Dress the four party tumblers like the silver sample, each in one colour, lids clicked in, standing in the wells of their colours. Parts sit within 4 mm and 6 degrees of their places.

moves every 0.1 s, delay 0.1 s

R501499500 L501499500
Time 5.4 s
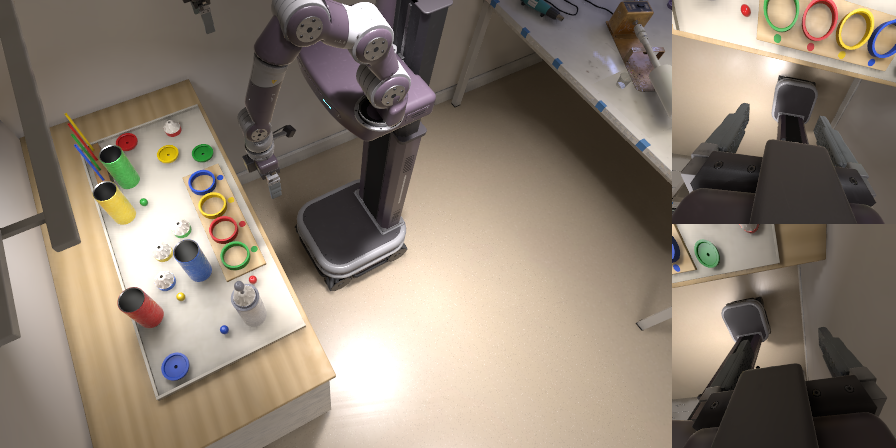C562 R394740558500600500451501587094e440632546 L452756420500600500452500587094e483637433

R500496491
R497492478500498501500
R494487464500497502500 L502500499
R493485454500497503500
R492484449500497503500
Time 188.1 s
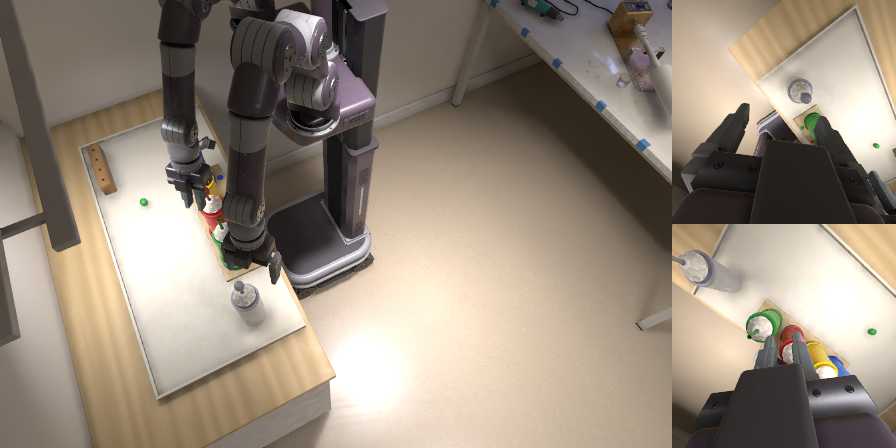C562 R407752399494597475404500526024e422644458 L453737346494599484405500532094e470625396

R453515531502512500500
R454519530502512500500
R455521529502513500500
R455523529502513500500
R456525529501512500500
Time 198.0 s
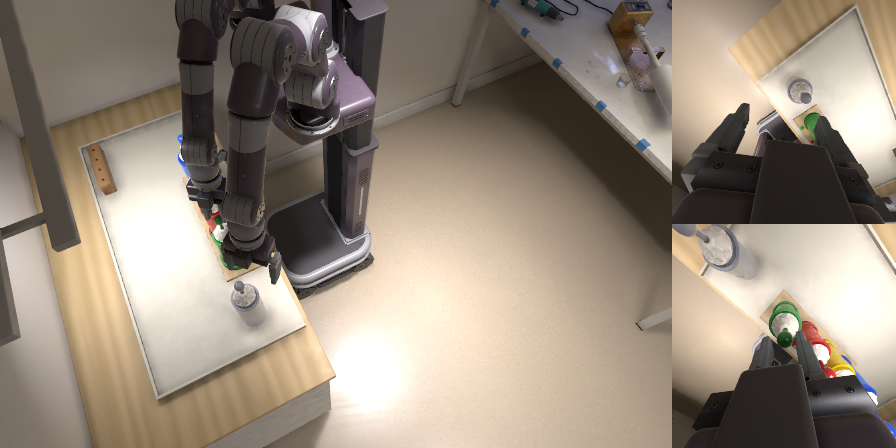C562 R424754392497599483401500514034e431651452 L453737346494599484405500532094e470625396

R507458530500499500540
R508466537500499500540
R508479534500499500520
R506491526
R504498517
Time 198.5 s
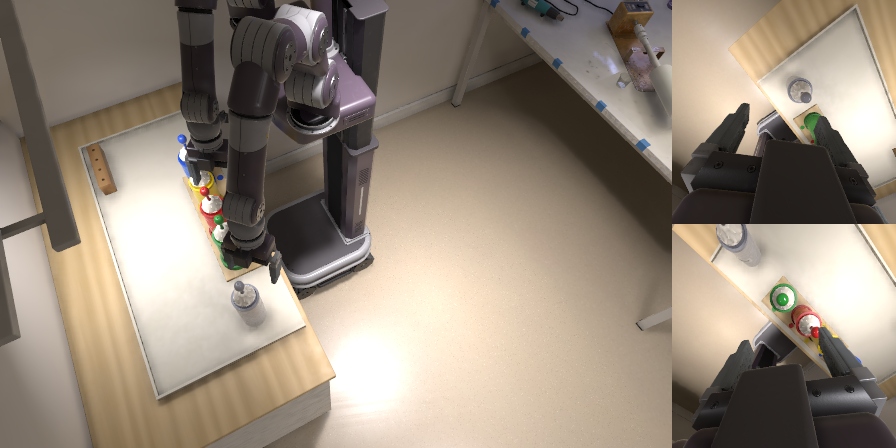C562 R427737407497598482401500512094e433631464 L453737346494599484405500532094e470625396

R502502510
R502505506
R501506504
R501507504
R501508503
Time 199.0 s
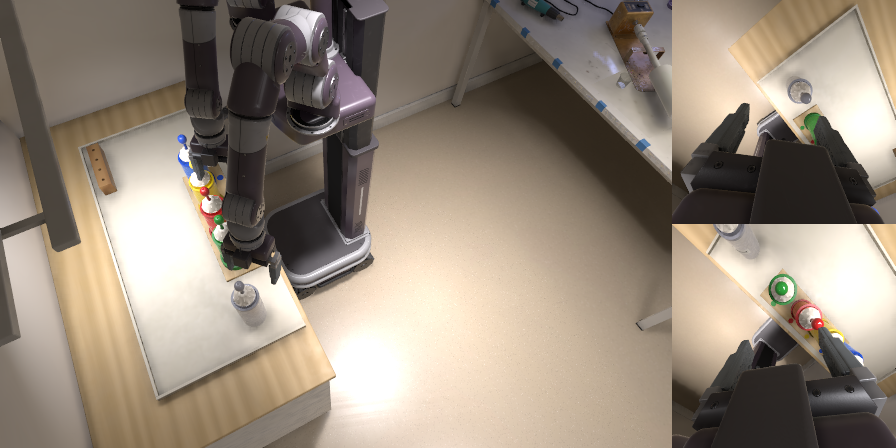C562 R428739410497598482401500512094e434630466 L453737346494599484405500532094e470626396

R501506502
hold
hold
hold
hold
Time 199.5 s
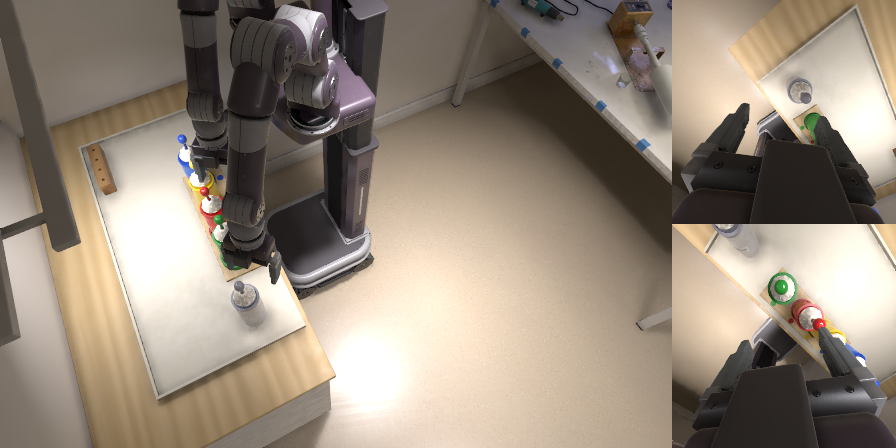C562 R428742410497598483401500512094e434631465 L453737346494599484405500532094e470625396

R500499502
hold
hold
hold
hold
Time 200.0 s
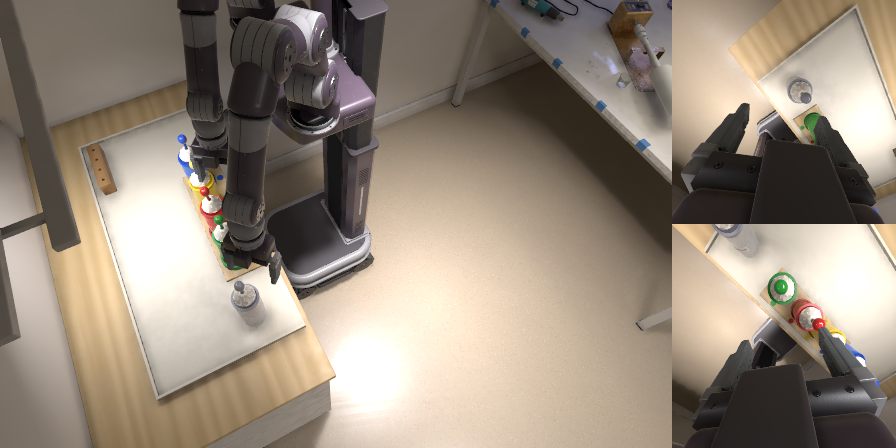C562 R428741410498598483401500512094e434631465 L453737346494599484405500532094e470625396

done
